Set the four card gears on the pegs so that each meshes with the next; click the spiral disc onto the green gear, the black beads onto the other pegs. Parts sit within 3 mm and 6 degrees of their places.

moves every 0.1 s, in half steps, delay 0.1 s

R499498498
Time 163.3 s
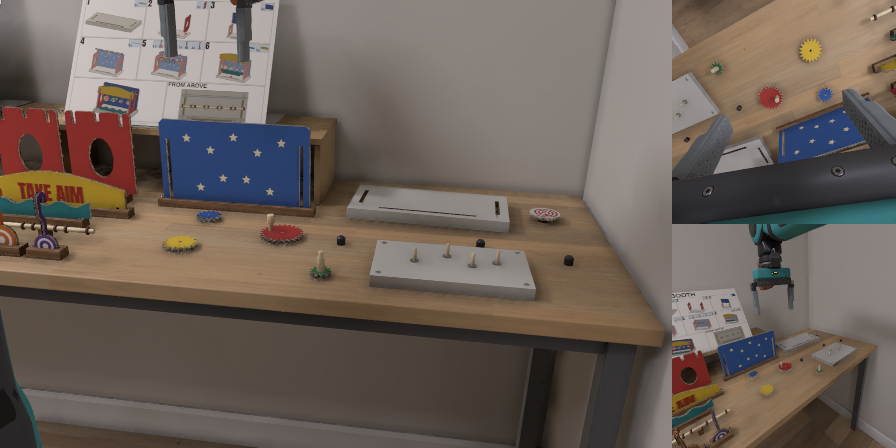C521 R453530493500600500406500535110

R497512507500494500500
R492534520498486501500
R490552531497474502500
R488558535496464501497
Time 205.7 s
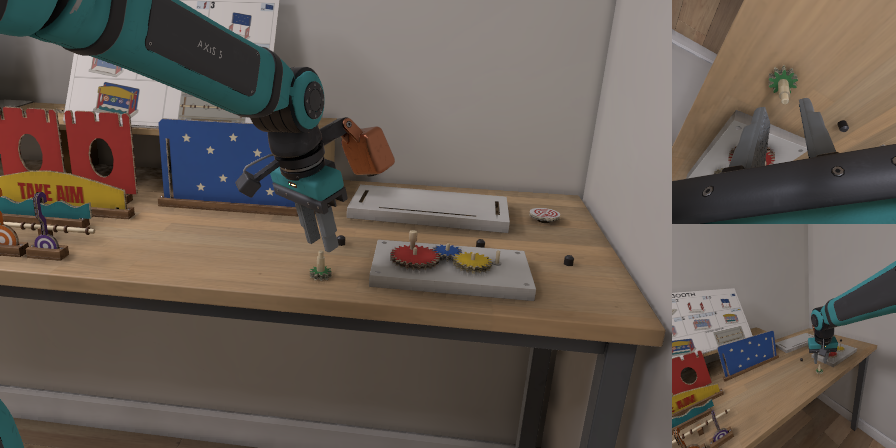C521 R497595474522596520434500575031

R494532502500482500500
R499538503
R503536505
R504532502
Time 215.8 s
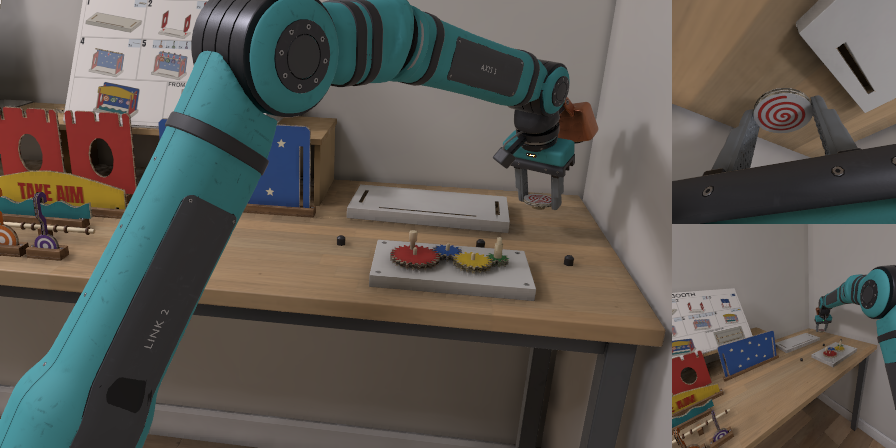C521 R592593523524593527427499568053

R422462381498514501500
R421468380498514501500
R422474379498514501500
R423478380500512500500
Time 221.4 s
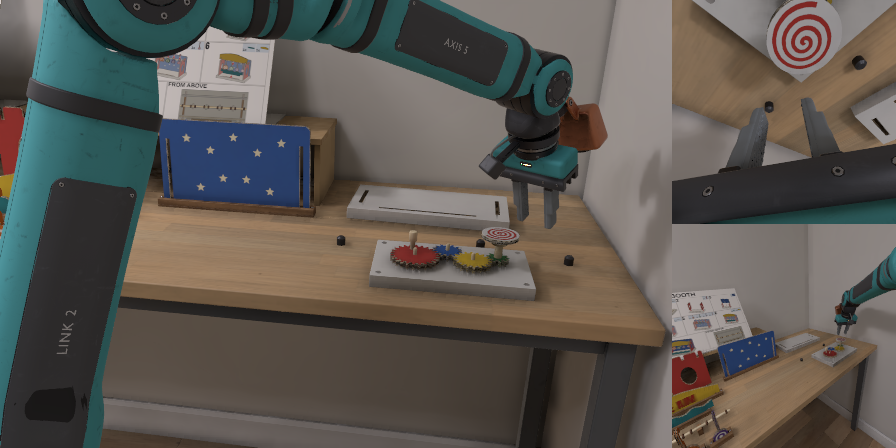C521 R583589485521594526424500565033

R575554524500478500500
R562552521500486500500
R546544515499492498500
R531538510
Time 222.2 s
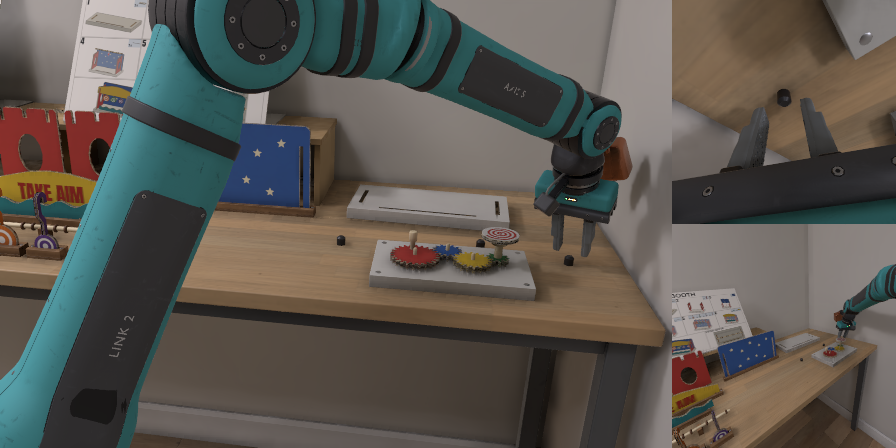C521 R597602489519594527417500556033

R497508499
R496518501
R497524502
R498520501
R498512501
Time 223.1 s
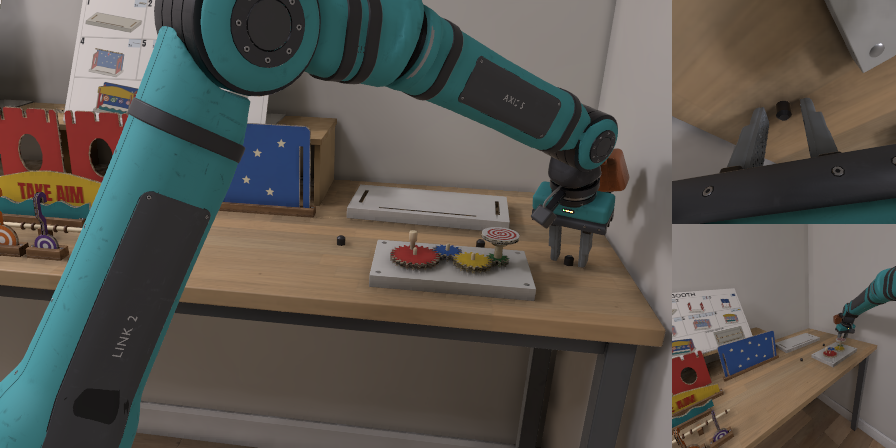C521 R597607490519594527417500556033

hold
hold
hold
hold
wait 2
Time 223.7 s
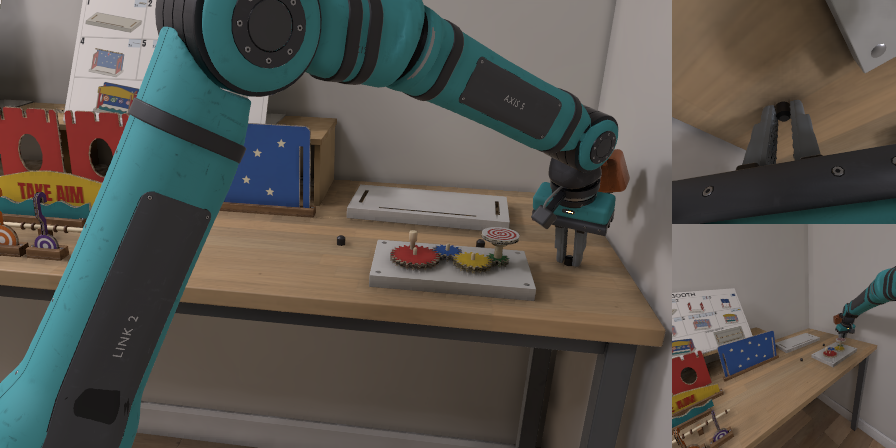C521 R597607490519594527417500556014

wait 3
R491476497
R479456495
R459434486500506500500
R440424480500514500500
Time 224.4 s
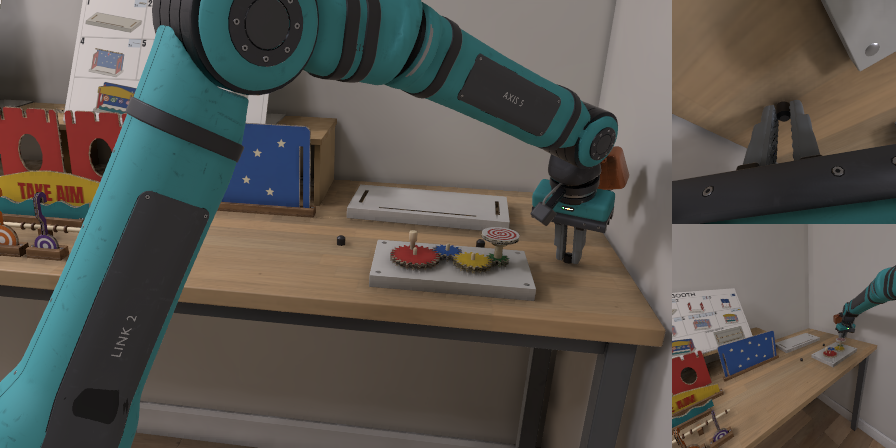C521 R595603489519594527417500556014

R425420476500524500500
R417416474500532500500
R417428474500540500500
R422444474500542500500
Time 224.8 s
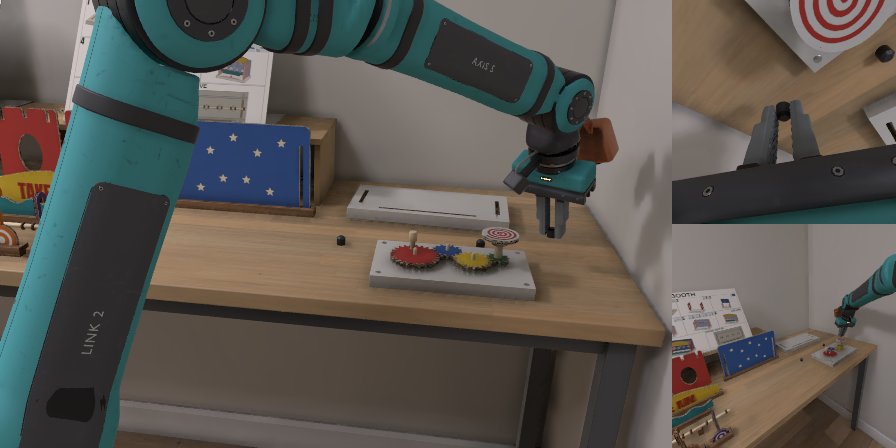C521 R583590485522594525426500567014

R426464473500544500500
R427480475500544500500
R422492474498544501500
R416500472498542501500
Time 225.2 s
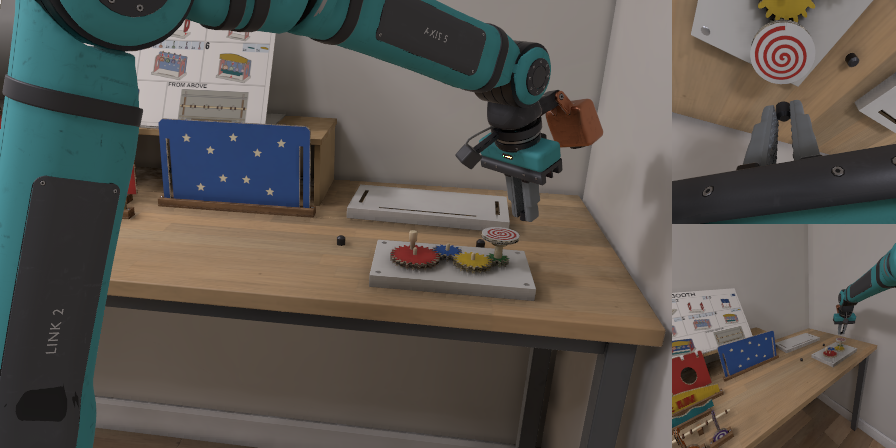C521 R573585482527594519443500582014

R414508474498534501500
R419514473500526500500
R438524479
R459530486500508500500
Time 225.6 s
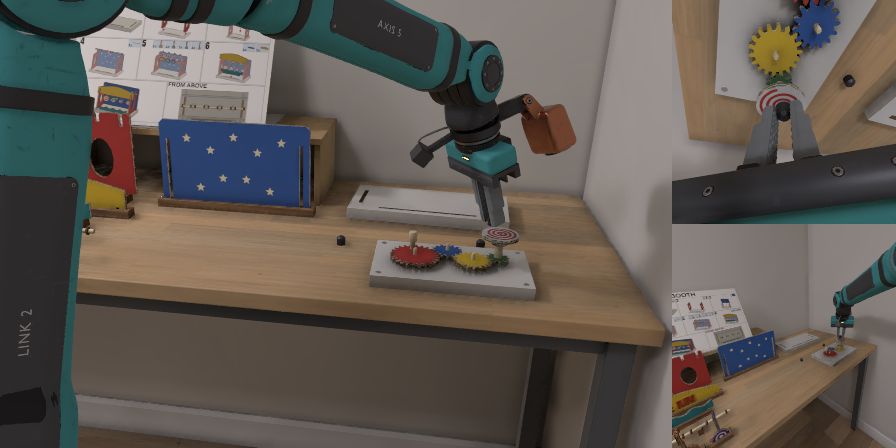C521 R559586477530594513462500592014

R479524495
hold
R494502499
hold
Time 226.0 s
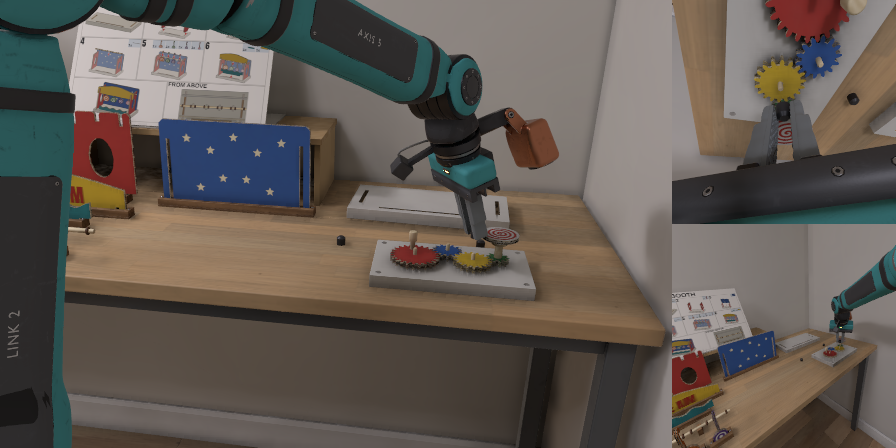C521 R554591475531594512465500594014

hold
hold
R499510498
R499524498
R499530498
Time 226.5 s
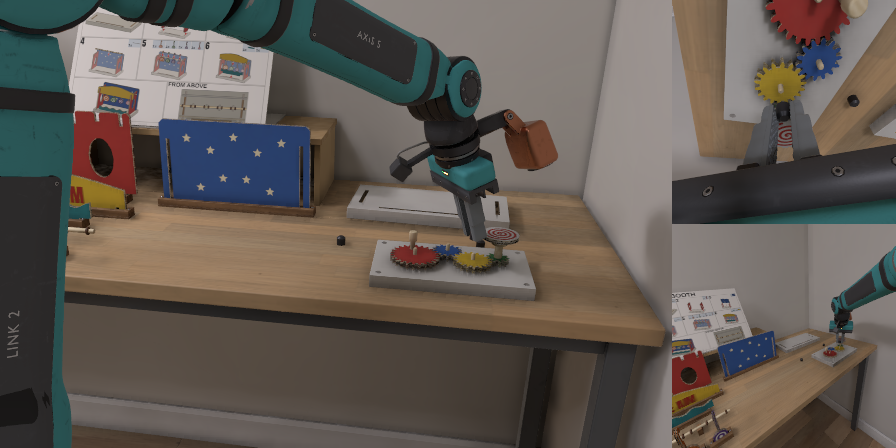C521 R554592475531594512465500594014

R499524498
R499518498
R499516498
R497516499
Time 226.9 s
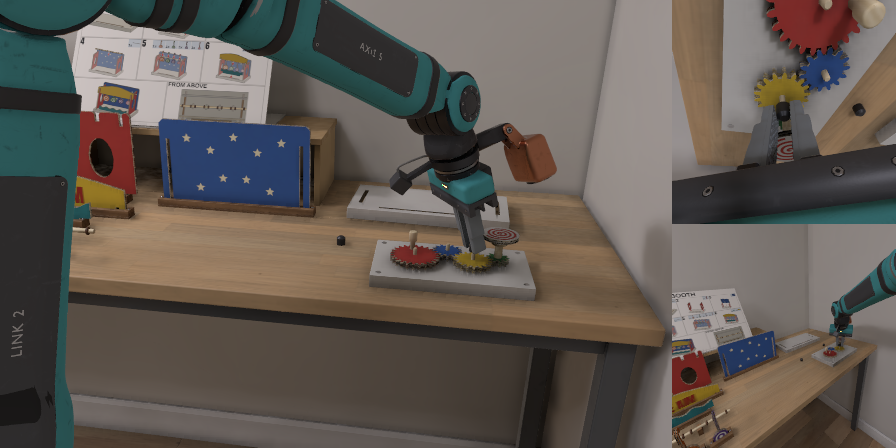C521 R554597475531594512465500594014

R497516499
hold
hold
hold
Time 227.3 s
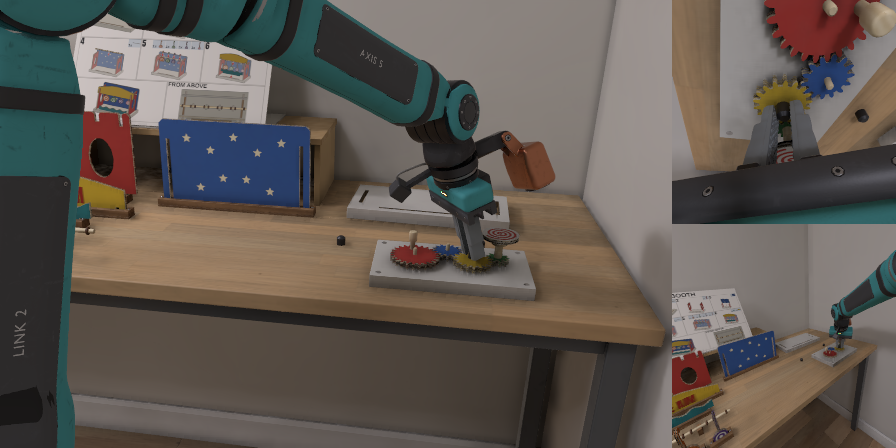C521 R554599475531594512465500594014

R499506498
R500508500
R500512500
R500514500
R500516500
R500514500
R500514500
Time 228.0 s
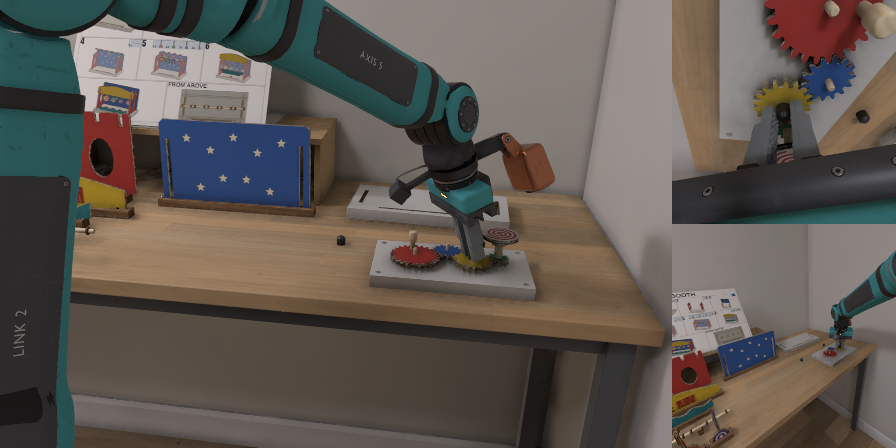C521 R554599475531594512465500594014

hold
R500504500
R499498498
R497492499
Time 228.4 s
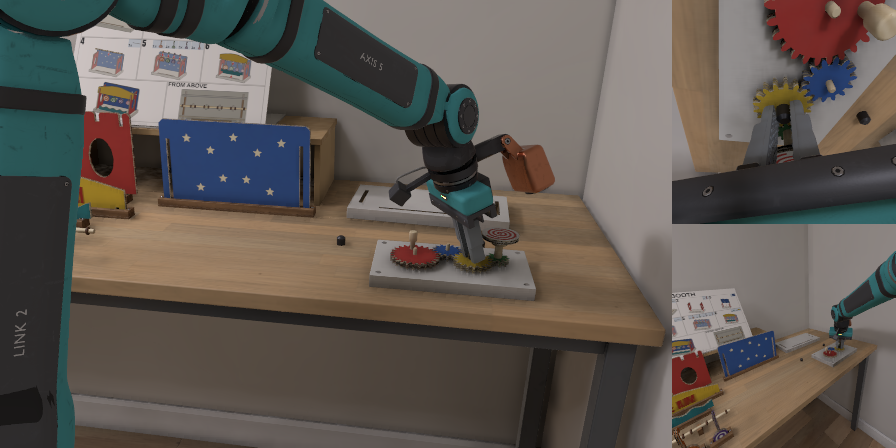C521 R554600475531594512465500594014

R497486499
hold
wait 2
R497490499
R499496498502500499521
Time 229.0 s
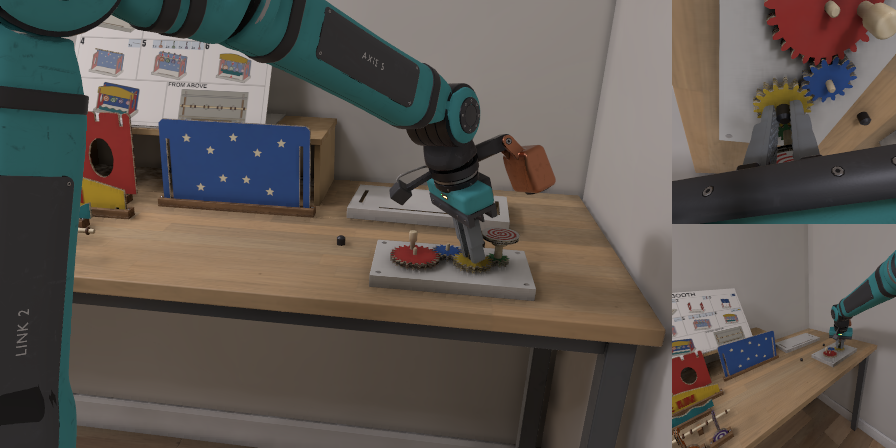C521 R554600475530595511465500594014

hold
R499498498
hold
hold
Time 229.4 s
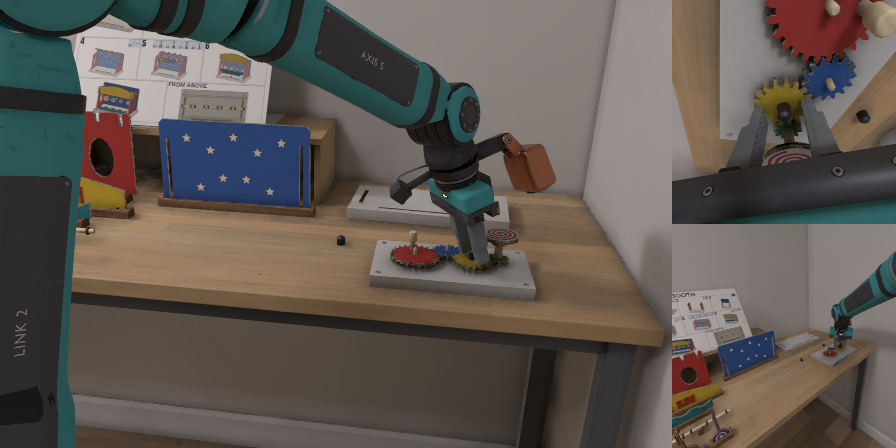C521 R554599475531594512465499594035

hold
hold
hold
hold
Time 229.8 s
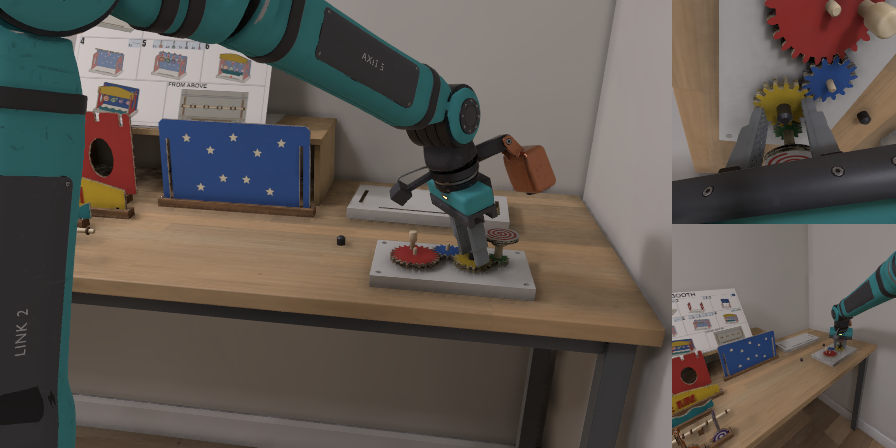C521 R554600475531594512465499594035

R485474503
R468452510499498498500
R439432527499490498500
R419434545500480500500
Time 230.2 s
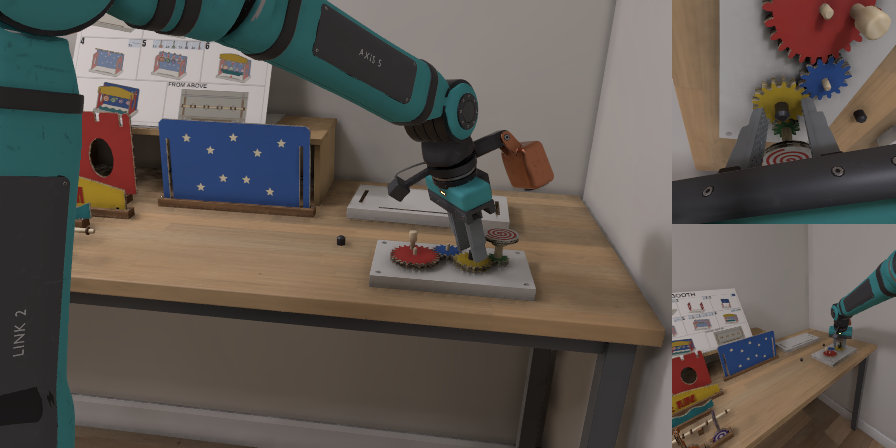C521 R553597476531594512465500594035

R407448559499468503500
R406466561499460503500
R410482559499454503500
R413492557499452503500
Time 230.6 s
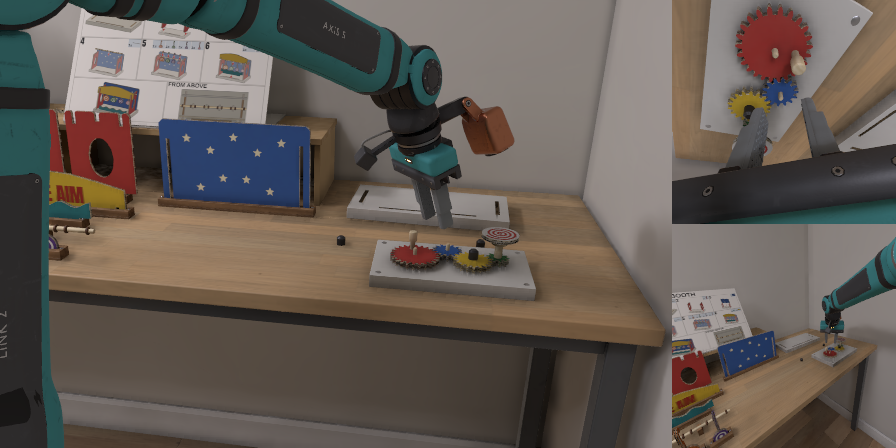C521 R537587485528595516449500586035

R416502555499450503500
R416514555499452503500
R413532557501452502500
R408546557501456502500
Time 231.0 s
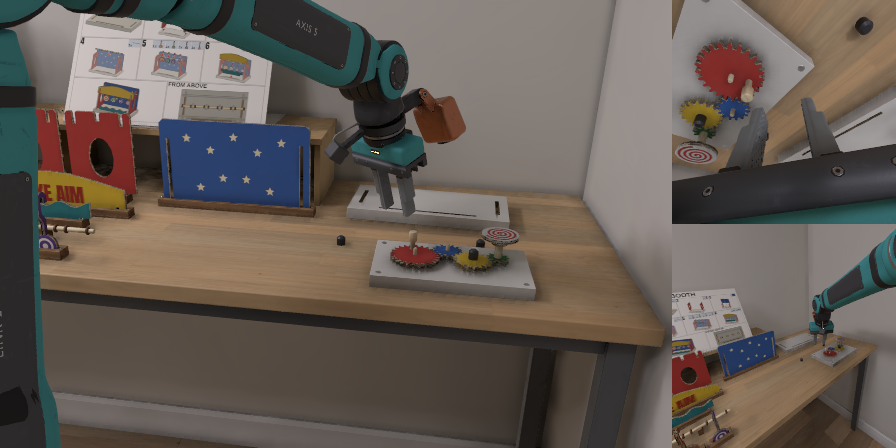C521 R525588493522595522429501570035

R412552555501462502500
R418554551499472503500
R438550540
R457546529500492500500
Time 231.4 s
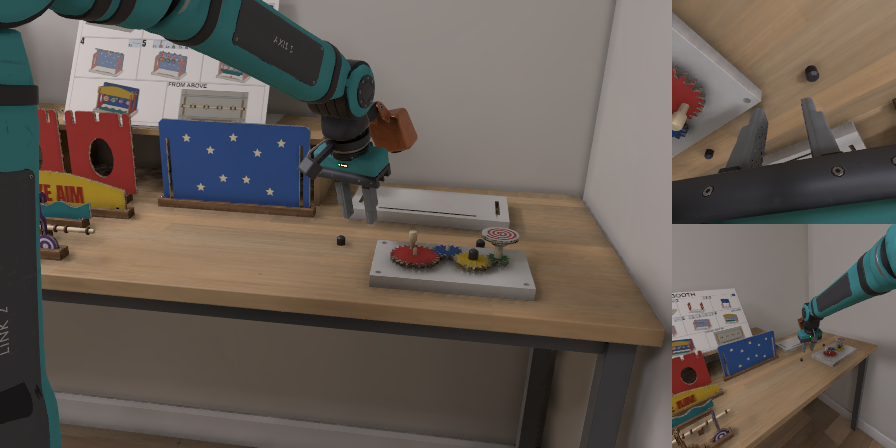C521 R510596503517595526415500553035

R475530517
hold
R496504501
R499500498501500502500
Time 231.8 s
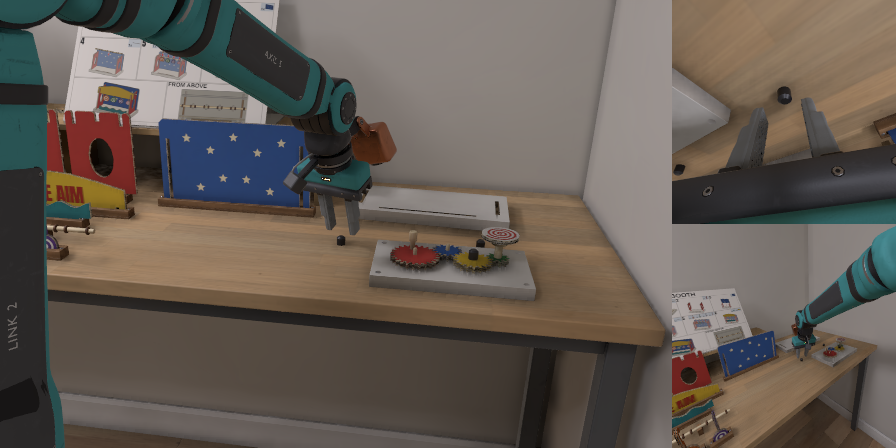C521 R505602507516595527413501550035

hold
hold
hold
R497508499
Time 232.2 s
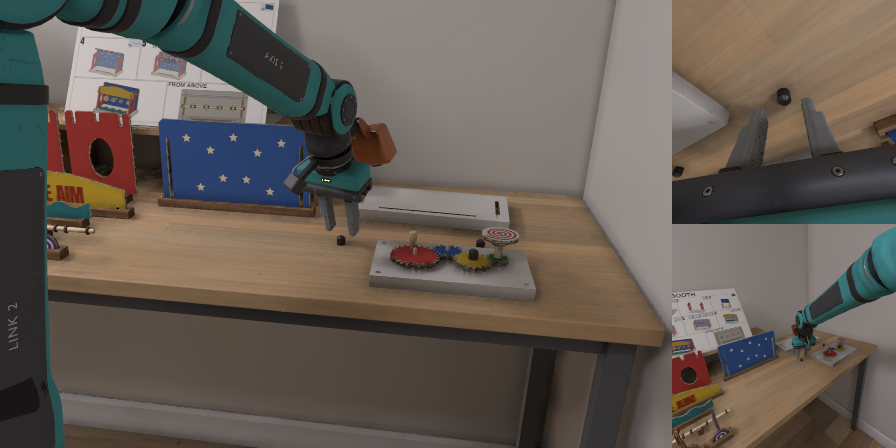C521 R505602507515595527413500550035

R497518502
R497524502
R499520503
R500514500
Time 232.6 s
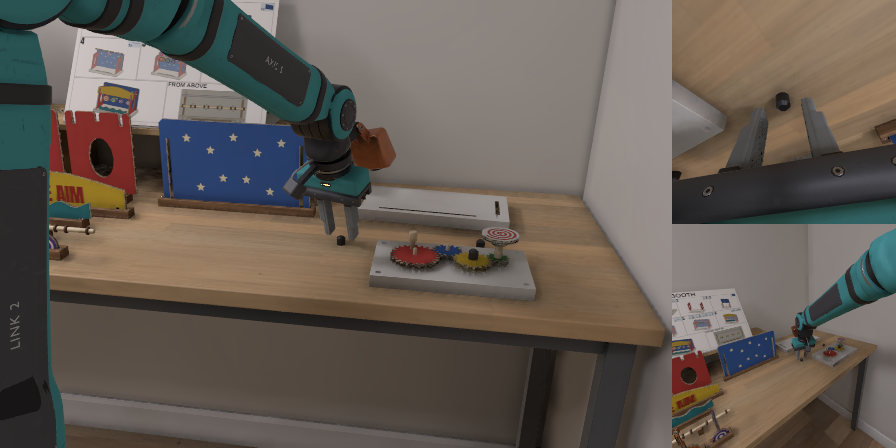C521 R504605507515595527413500550035

R500506500
hold
hold
R499498498500500500465
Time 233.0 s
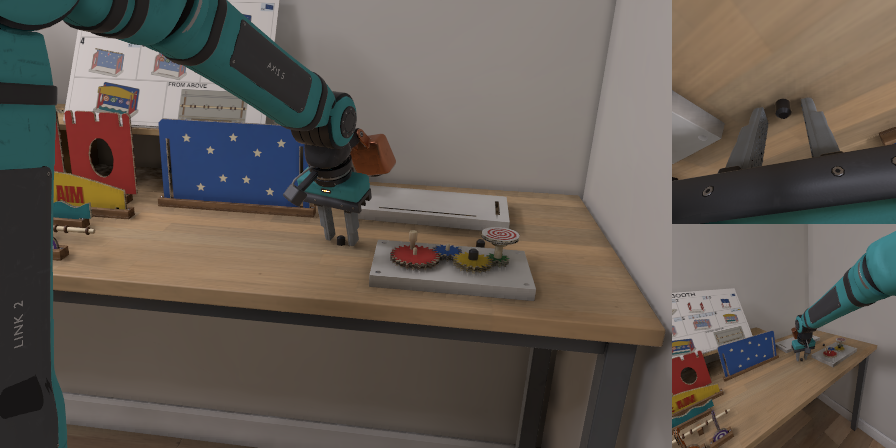C521 R504607507515595527413500550035

hold
hold
hold
hold
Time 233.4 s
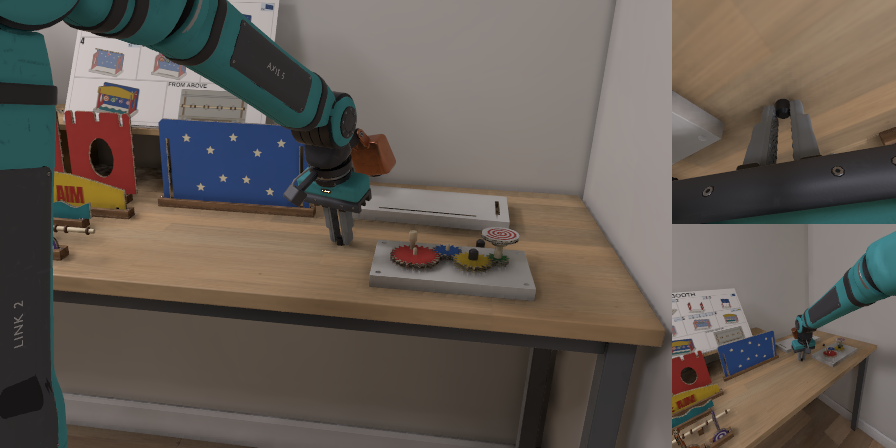C521 R504607507515595527413500550014

hold
R507480496
R517462489
R538444477500502500500
R557438466500506500500
R576434456500514500500
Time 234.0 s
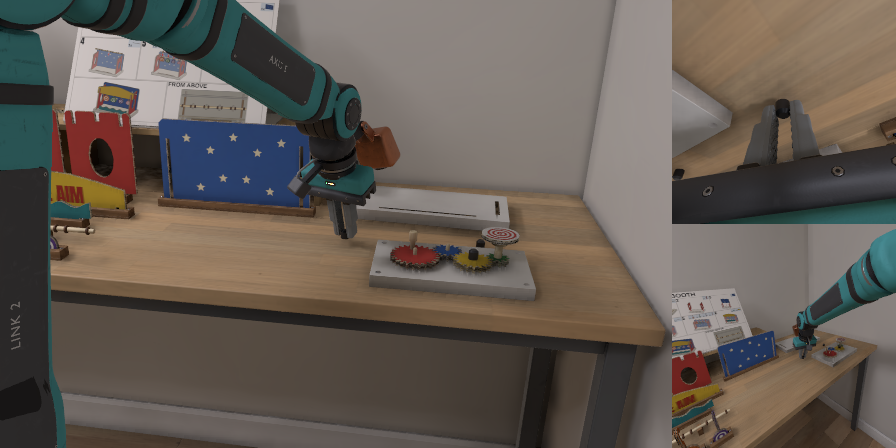C521 R507602506515595527413500550014

R587434450499520498500
R594436446499524498500
R599444443499526498500
R600460441499526498500
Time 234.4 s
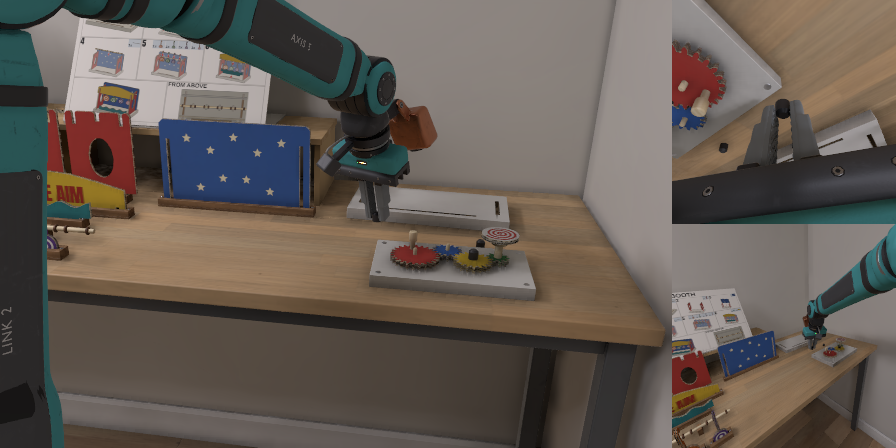C521 R523590497518595525420499559014

R598478441500524500500
R589500447499520498500
R576516456499514498500
R557528466499508498500
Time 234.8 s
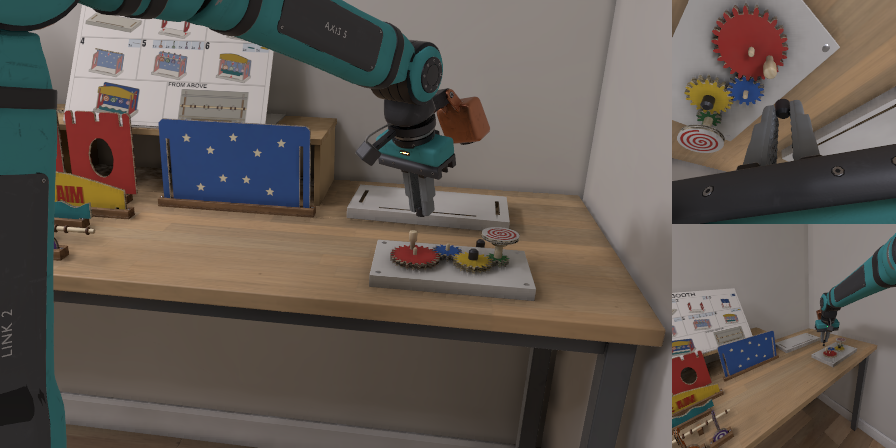C521 R538587489520595523427499569014

R539530476
R520522487
hold
R501502497
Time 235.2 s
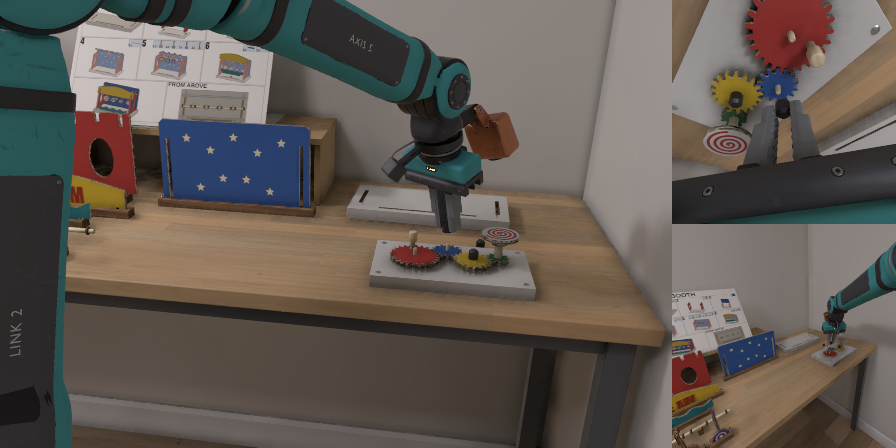C521 R546592485521595522430500571014

hold
hold
R497506499
R500514500
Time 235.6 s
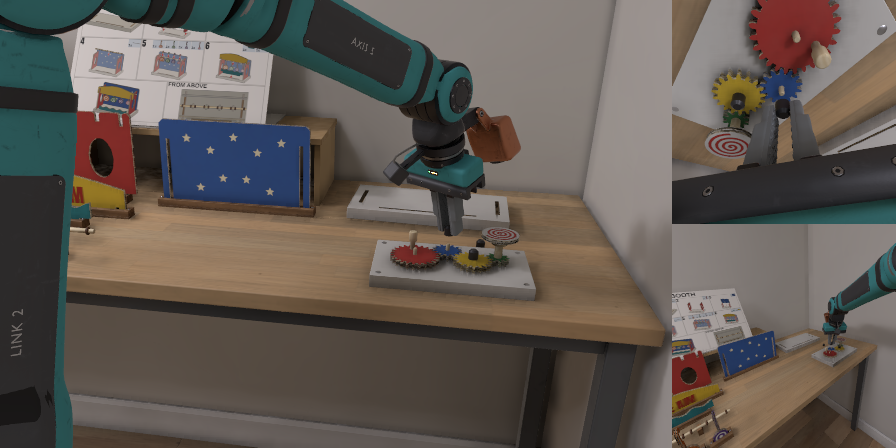C521 R546592485521595522430500571014

R500518500
R500516500
R497514499
R497512499
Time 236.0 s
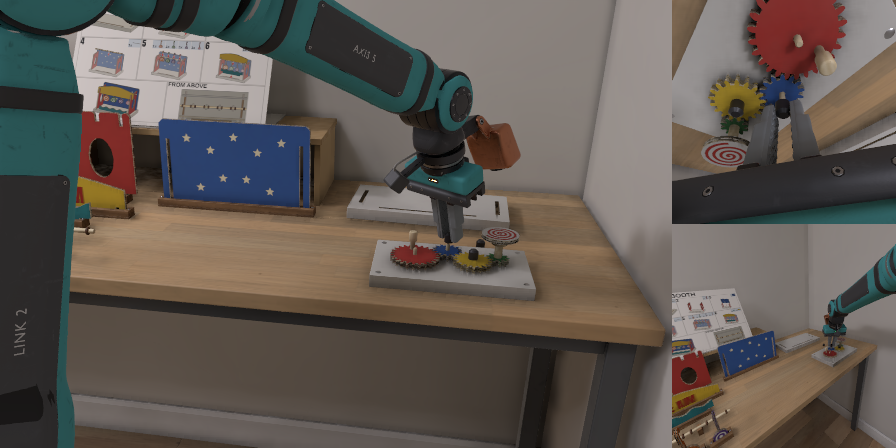C521 R547596485521595521430500571014

R497514499
R497514499
hold
hold
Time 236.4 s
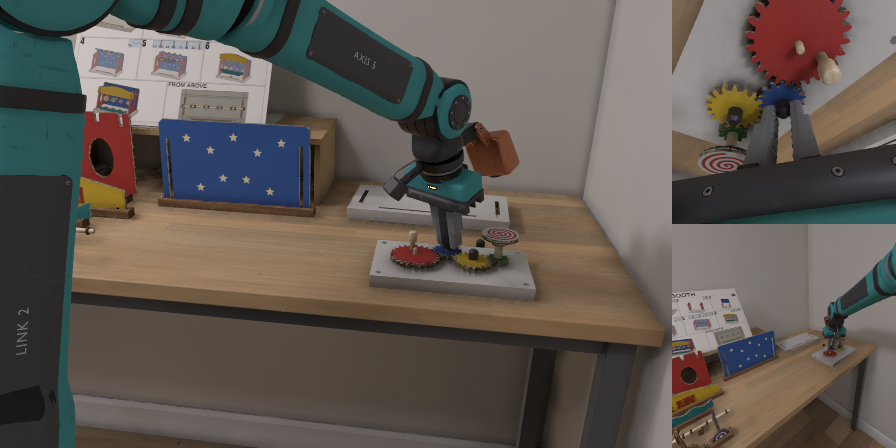C521 R546598485522595522430500571014

hold
R499506498
R500508500
R500512500
R500514500
hold
R500514500
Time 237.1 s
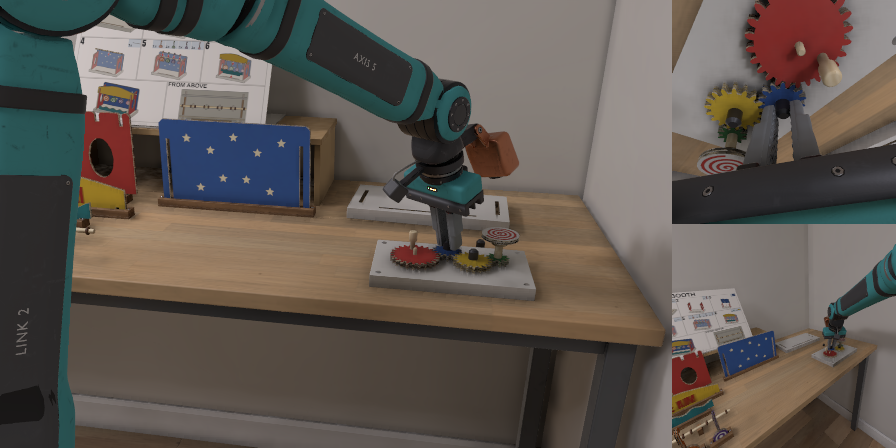C521 R547599485522595522430500571014

R500514500
hold
R500506500
R497498499
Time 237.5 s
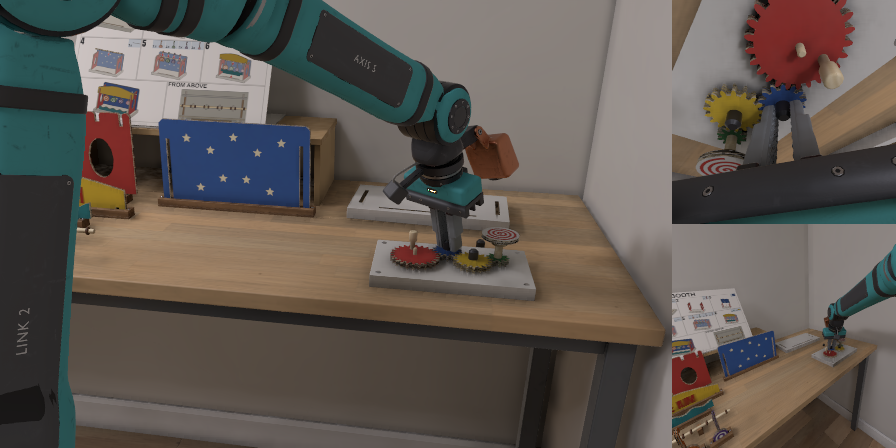C521 R547599485522595522430500571014

R497492499
R497486499
hold
hold
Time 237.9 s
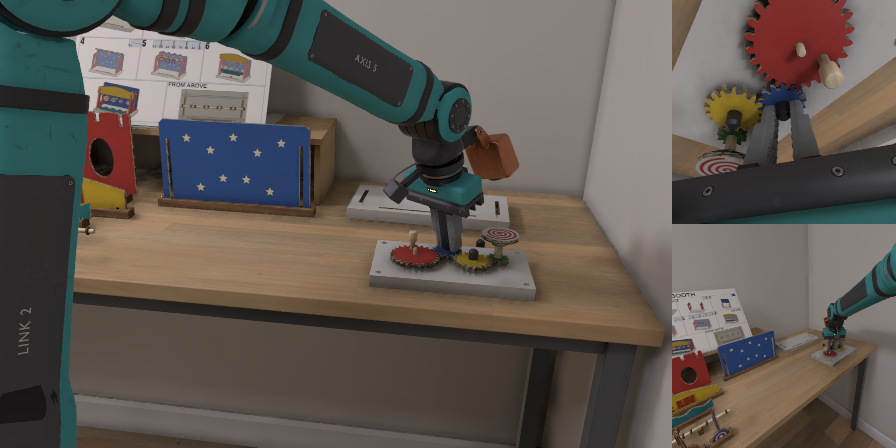C521 R547599485521595521430500571014

hold
R499492498
R499496498502500499521
R499498498
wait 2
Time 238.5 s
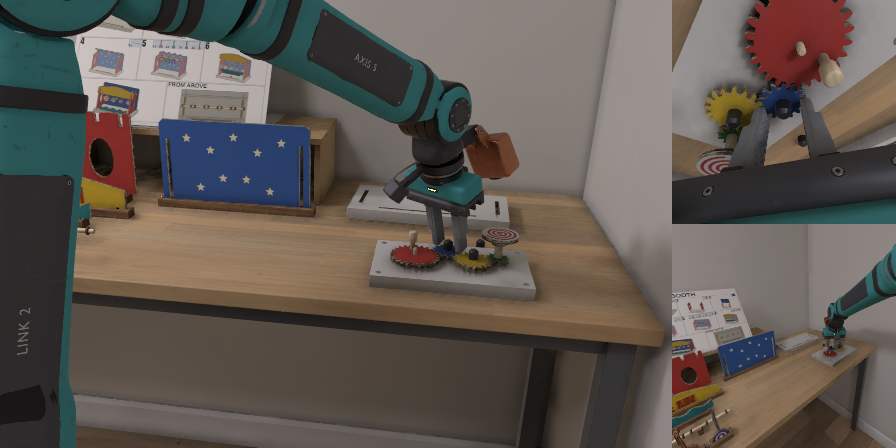C521 R547599485522595522430500571035

hold
hold
R498472501
R503448508
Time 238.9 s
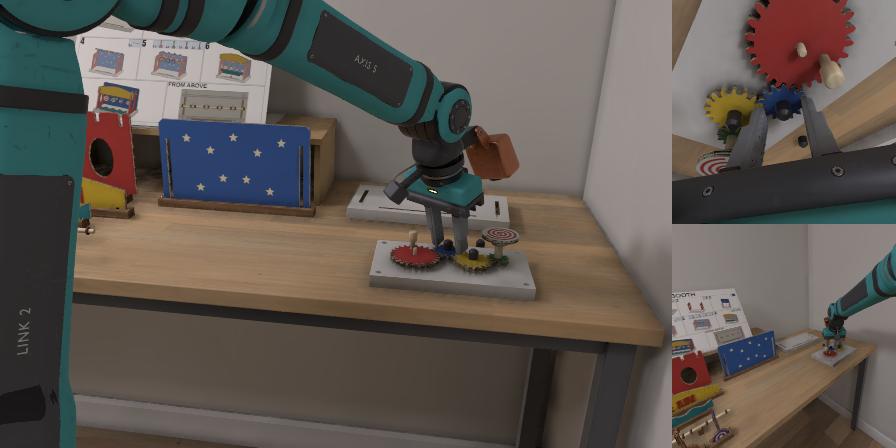C521 R547599485521595522430500571035

R523430530
R544434555
R562468574502500499500
R568508579502498499500
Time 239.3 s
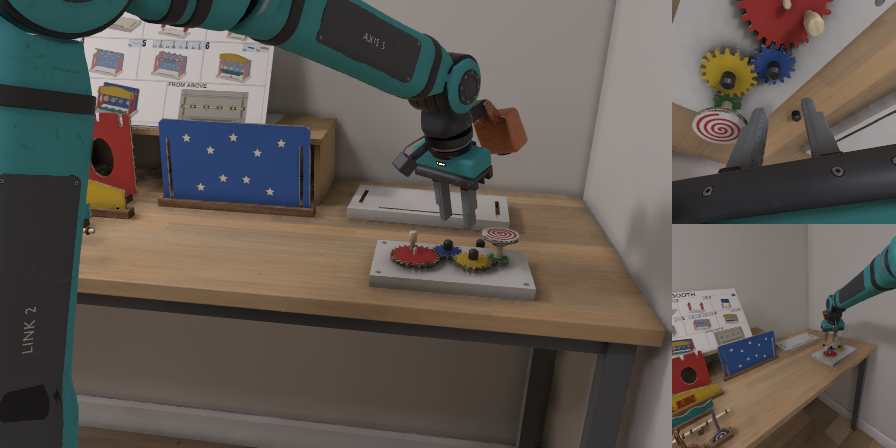C521 R553589492522595522430500571035

R560542570
R548560557
R533560538501500497500
R521552524
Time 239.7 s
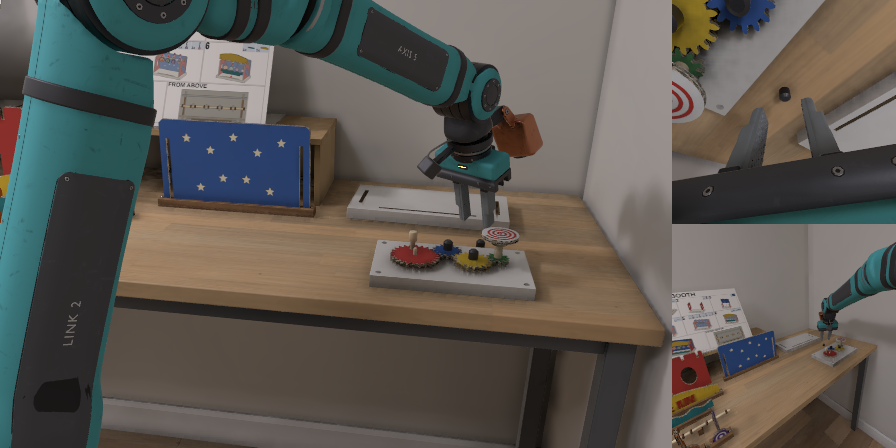C521 R561596502521595522429500571035

R512532514
hold
hold
R497498499
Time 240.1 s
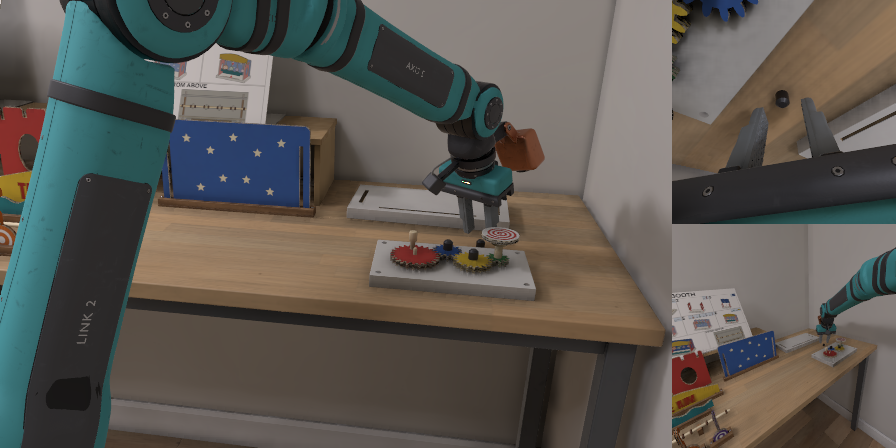C521 R563602505523595522429500571035

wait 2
R499508498
R502518499
R503524501
R503522501
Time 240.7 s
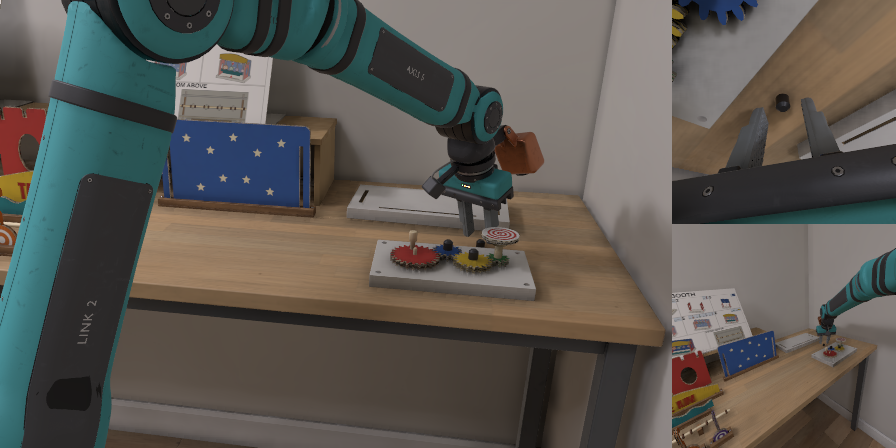C521 R564605505522595522429500571035

R500514500
R500506500
hold
hold
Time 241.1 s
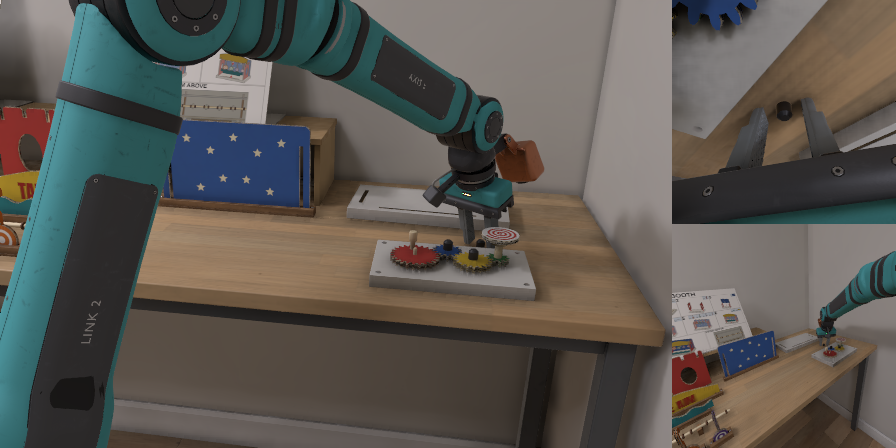C521 R564607505522595522429500571035

R497496499500500500465
hold
hold
hold
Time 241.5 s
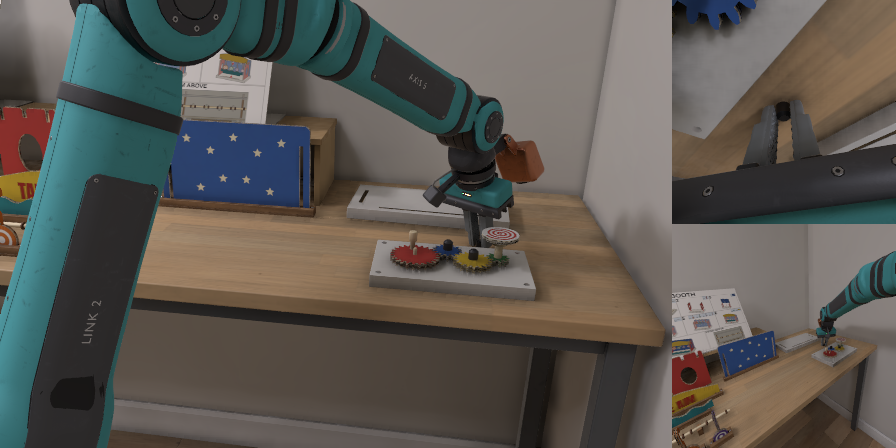C521 R564607505522595522429500571014

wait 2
R494476495
R484456487500498500500
R464436471502490499500
R445430458500480500500
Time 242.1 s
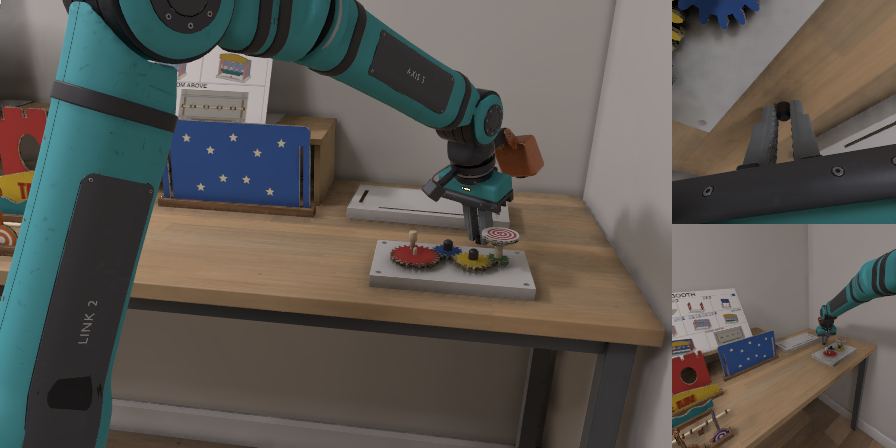C521 R562602503522595523428500570014

R434436448500470500500
R430444446500462500500
R434458448500458500500
R435466450500456500500
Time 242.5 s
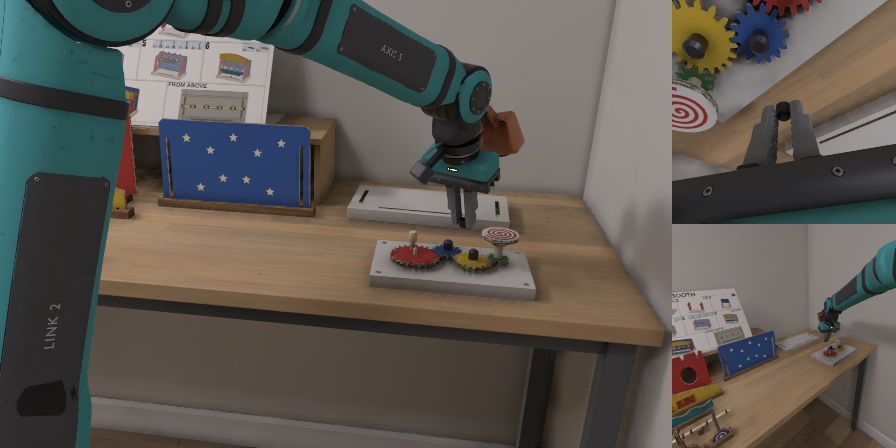C521 R553593496519595526418500557014

R436476452498454501500
R433484451499454503500
R431492448499458503500
R432500447501466502500
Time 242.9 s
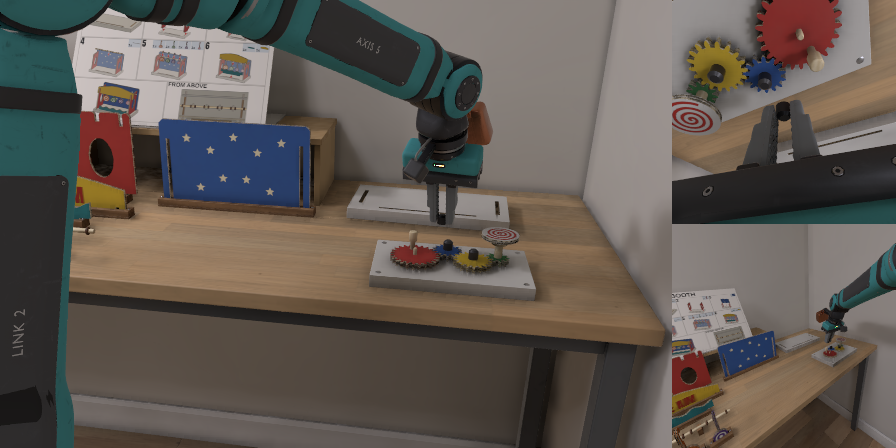C521 R541589487510595530405500530014

R441512453500478500500
R456518464500488500500
R474516479
hold
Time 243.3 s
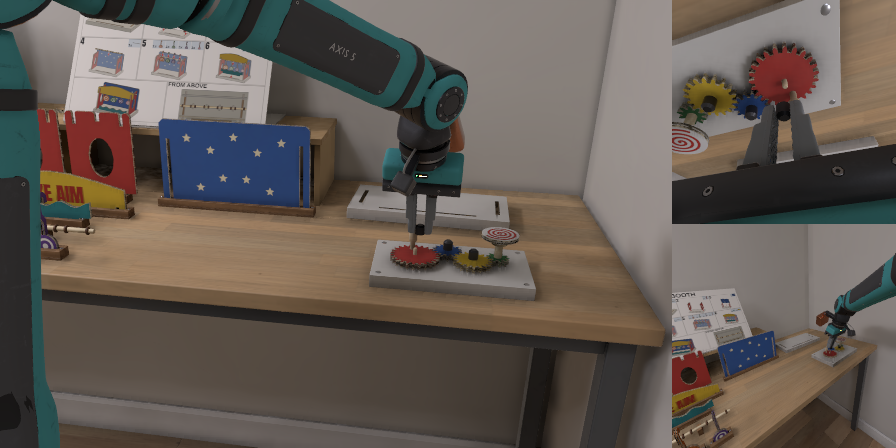C521 R533592480507595531402500520014

R495502496
hold
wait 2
R497506499
R497514499
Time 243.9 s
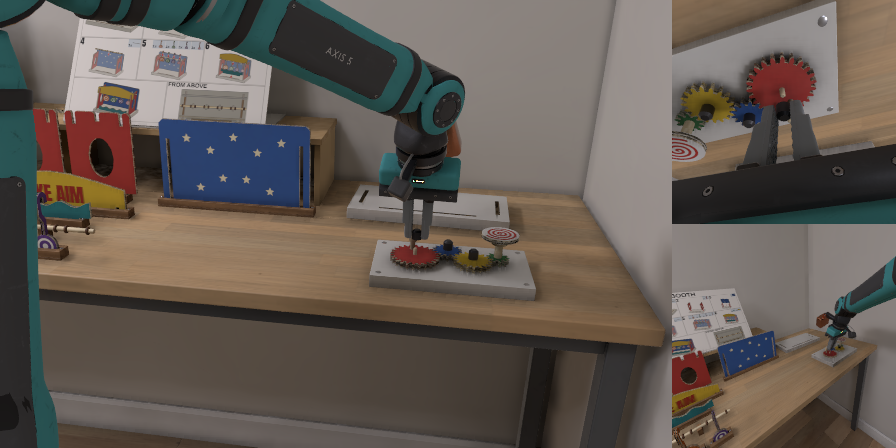C521 R532593479506595531402500520014

R497518499
R497518499
R497516499
R497514499
